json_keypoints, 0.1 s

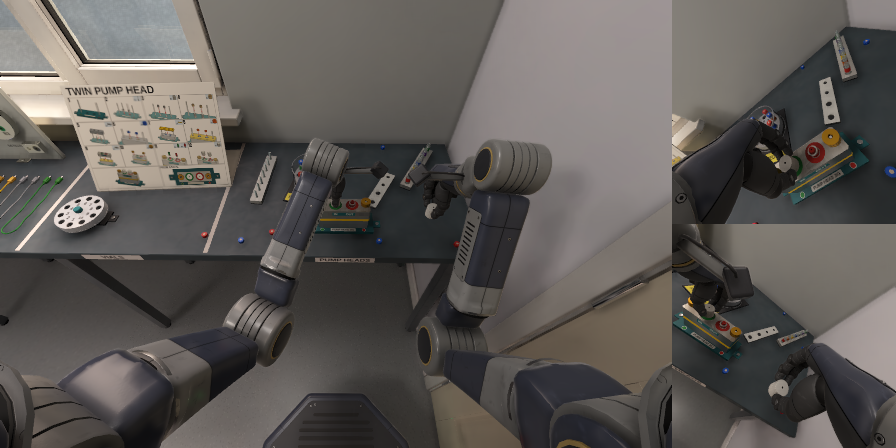R 499 -206 193, 0 0 -100, 100 1 0, 18, tips 15 30 124, 24 62 126, 6 63 125, -10 43 56, -22 41 51. L 603 1 110, -1 0 -100, -100 3 1, 18, tips 16 -30 124, 24 -63 125, 6 -63 125, -10 -40 64, -21 -39 57. Base. Head 0 52. Camera 109 0 636, 61 0 -79, 0 -100 0
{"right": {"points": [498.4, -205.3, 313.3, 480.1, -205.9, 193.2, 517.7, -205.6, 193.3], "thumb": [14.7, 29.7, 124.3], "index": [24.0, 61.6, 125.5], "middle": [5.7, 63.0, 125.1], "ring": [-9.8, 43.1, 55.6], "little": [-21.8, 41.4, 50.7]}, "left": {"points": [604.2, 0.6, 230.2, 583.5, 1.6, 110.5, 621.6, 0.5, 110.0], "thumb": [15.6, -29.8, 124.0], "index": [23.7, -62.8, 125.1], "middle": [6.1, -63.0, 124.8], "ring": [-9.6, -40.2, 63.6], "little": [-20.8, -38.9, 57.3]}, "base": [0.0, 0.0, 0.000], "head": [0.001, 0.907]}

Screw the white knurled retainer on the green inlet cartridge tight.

{"right": {"points": [498.6, -205.6, 313.2, 487.6, -206.1, 193.2, 510.5, -205.9, 193.3], "thumb": [17.0, 41.5, 121.2], "index": [22.2, 53.7, 122.8], "middle": [6.1, 58.2, 123.1], "ring": [-9.9, 43.3, 55.2], "little": [-21.1, 40.6, 51.2]}, "left": {"points": [604.4, 0.8, 230.7, 592.2, 5.9, 110.9, 613.5, -4.2, 110.6], "thumb": [14.6, -35.8, 122.0], "index": [22.7, -58.8, 124.1], "middle": [6.1, -60.0, 123.8], "ring": [-9.6, -40.2, 60.6], "little": [-19.8, -38.9, 54.3]}}
